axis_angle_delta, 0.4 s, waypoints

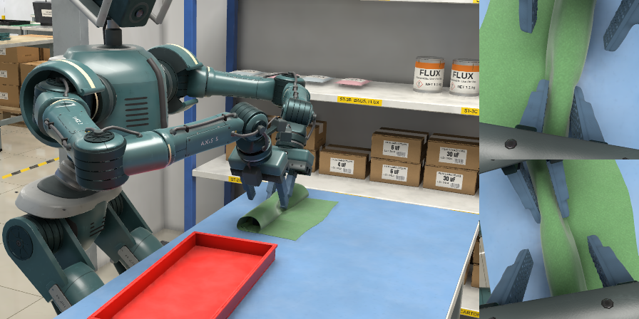R 441 -48 54, 1 52 -86, 100 -2 -1, 64. L 439 14 22, -1 -49 -87, -100 3 -1, 24. Base. Camera 944 -1285 490, -40 88 -26, 91 42 2

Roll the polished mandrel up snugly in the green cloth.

right position: -0.5 0.0 0.0; rotation: -0.06 -1.00 -0.03 17.9
left position: 0.5 0.1 0.3; rotation: 0.02 1.00 0.00 18.1; gripper: 1.5
base: 0.0 0.0 0.0
